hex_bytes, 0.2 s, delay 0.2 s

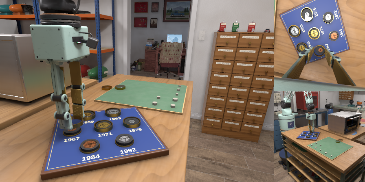R -180 225 448, 0 100 2, -19 2 -98, 55. Base. Camera 1155, 1 31 95, 100 -2 0

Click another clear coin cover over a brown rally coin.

8047FE80E800800800BD7800800800
